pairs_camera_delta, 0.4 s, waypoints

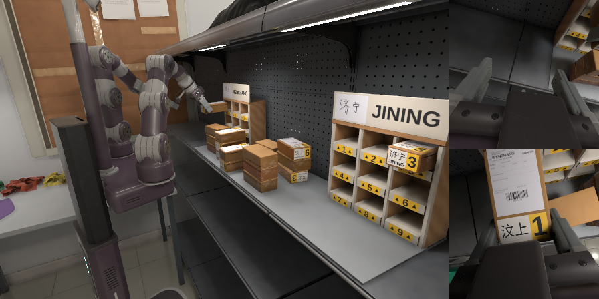R -95 -213 1341, 56 69 46, 41 25 -88, 73. L -289 -246 1432, 75 36 56, 50 24 -83, 94. Base. Camera 423, -6 -95 -31

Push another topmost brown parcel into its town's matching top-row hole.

R: position x=+42 y=-9 z=+18 rotation rx=+0.4 ry=-0.5 rz=-0.3 grip=-4 | L: position x=+0 y=+0 z=+0 rotation rx=+0.1 ry=+0.0 rz=+0.1 | base forward=+0 left=+0 turn_left=+0.0
